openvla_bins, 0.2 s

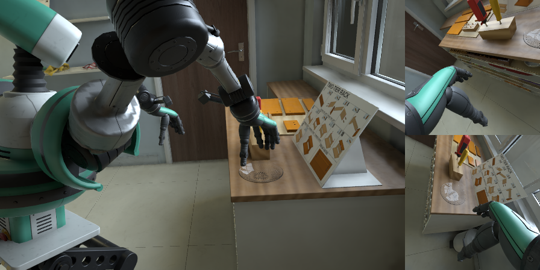R 138 48 803, 9 93 36, 58 -34 74, 96, tips 15 -12 123, 21 106 124, 4 106 125, -13 107 122, -28 104 102. L -117 7 1136, 9 93 36, -58 34 -74, 96, tips 15 12 123, 21 -106 124, 4 -106 125, -13 -107 122, -28 -104 102. Base. Camera 1291, -9 -93 -36

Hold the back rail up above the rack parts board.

128 128 128 128 128 128 255 128 128 128 128 128 128 128 128 128 128 128 128 128 128 128 128 128 128 128 128 128 255 128 128 128 128 128 128 128 128 128 128 128 128 128 128 128 131 137 125
